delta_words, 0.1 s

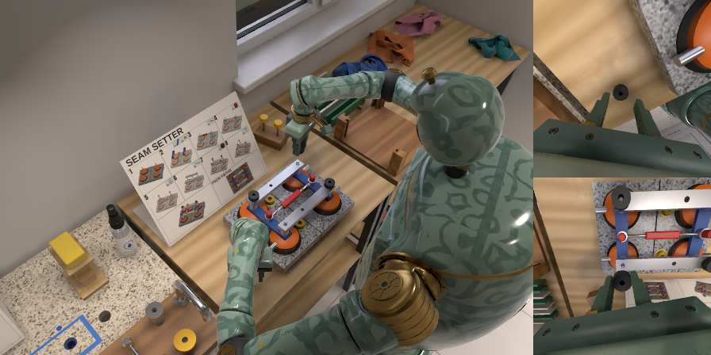R 116 922 886, 0 100 0, -54 0 -84, 29. L -22 1063 537, 1 100 0, 100 -1 2, 43. Base. Camera 1123, 2 77 64, 100 -2 0

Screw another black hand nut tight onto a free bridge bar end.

R left 2 down 6 near 3 ccw 3 close 5 L right 0 B500500500
